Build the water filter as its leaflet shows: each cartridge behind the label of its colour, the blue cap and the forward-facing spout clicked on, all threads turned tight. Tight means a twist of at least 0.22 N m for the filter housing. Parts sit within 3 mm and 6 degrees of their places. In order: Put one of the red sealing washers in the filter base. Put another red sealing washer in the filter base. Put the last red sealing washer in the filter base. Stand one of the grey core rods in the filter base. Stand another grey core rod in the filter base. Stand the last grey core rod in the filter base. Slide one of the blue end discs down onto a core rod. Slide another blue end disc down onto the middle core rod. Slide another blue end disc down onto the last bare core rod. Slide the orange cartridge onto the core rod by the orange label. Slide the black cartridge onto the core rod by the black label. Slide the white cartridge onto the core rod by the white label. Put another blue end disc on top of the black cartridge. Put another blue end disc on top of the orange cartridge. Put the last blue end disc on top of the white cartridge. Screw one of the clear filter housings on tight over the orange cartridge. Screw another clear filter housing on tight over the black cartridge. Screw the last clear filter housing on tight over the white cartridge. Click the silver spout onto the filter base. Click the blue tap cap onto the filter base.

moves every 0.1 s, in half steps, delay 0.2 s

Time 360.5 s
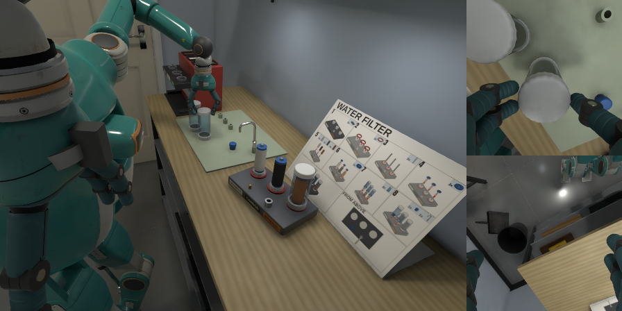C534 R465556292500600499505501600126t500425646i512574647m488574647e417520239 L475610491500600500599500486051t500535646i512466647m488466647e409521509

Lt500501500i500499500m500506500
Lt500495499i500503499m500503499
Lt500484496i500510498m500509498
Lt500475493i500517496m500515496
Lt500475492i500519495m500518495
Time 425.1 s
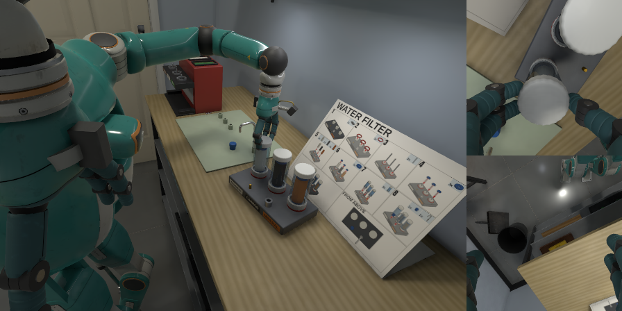C534 R465556292500600499505501600126t500425646i512574647m488574647e417519239 L526602425500600500447500415043t500531645i512471647m488470646e480544484

L501500503500526500500
L501500503501526498500
L501500503501526498500
L501500503500526500500
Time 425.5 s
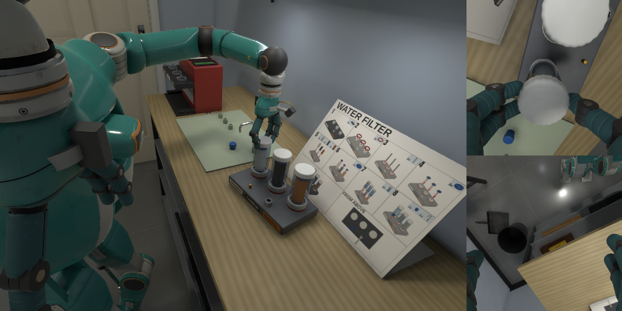C534 R465556292500600499505501600126t500425646i512574647m488574647e417519239 L526602425500600500431500428043t500531645i512471647m488470646e480544484

L501500503500520500500
L501500503500514500500
L500500500500498500500
hold
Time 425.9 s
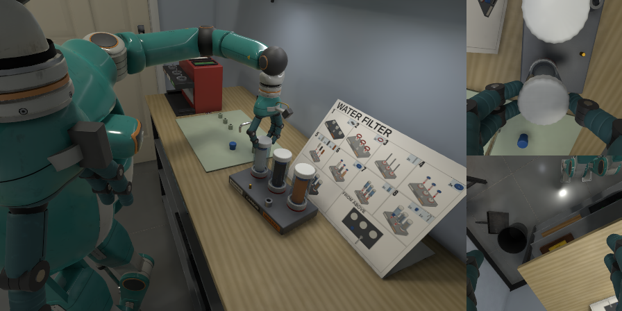C534 R465556292500600499505501600126t500425646i512574647m488574647e417519239 L526602425500600500420500440043t500531645i512471647m488470646e480545484

hold
hold
hold
Lt500481495i500515496m500514497
Lt500494499i500505499m500505499
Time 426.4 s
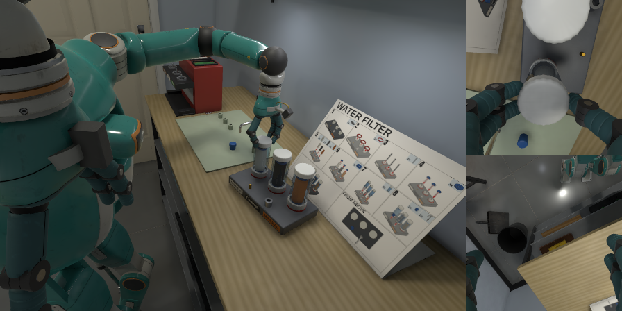C534 R465556292500600499505501600126t500425646i512574647m488574647e417519239 L526602425500600500421500439045t500532645i512470647m488469646e480545484

Lt500501500i500499500m500499500
Lt500502500i500498500m500498500
Lt500503500i500497500m500497500
Lt500504500i500496500m500496500
Lt500506500i500494500m500494500
Lt500504500m500496500
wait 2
